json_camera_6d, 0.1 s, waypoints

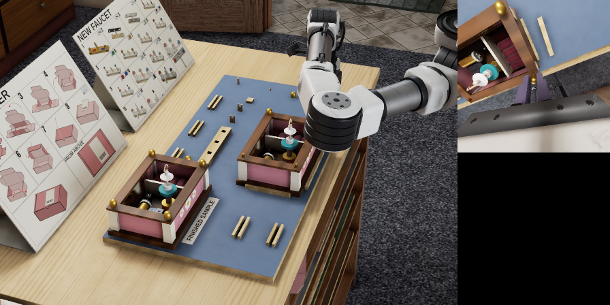R 209 -94 1774, 2 82 57, 52 -50 69, 14. Base. Camera 1060, -2 -82 -57
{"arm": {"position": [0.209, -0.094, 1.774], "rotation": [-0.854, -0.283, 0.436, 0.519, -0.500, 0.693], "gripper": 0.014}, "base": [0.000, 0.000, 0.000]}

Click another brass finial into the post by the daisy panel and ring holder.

{"arm": {"position": [0.209, -0.089, 1.778], "rotation": [-0.850, -0.279, 0.447, 0.526, -0.499, 0.688], "gripper": 0.008}, "base": [0.001, 0.000, 0.000]}
